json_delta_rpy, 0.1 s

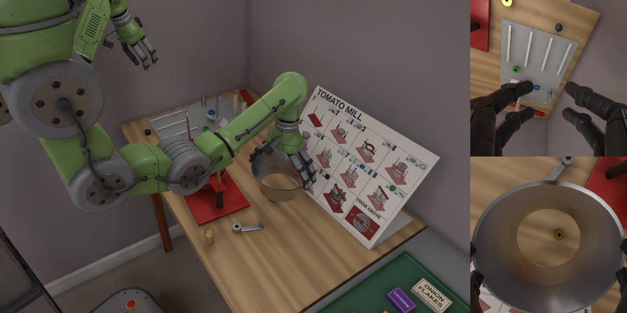R 547 -273 152, -1 0 -100, -9 100 0, 126, tips 19 -87 138, 18 87 138, -18 88 137, -18 -88 138. L 524 298 303, 31 0 -95, 0 100 0, 36, tips 18 26 146, 18 -26 147, -18 -26 147, -18 26 147. Base. Camera -39 -653 794, 55 52 -65, 69 -73 0

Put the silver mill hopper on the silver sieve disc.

{"right": {"position": {"x": 2.6, "y": 21.5, "z": 8.2}, "rotation": {"roll": -0.2, "pitch": 0.0, "yaw": 0.6}}, "left": {"position": {"x": 0.1, "y": 0.4, "z": 0.2}}}
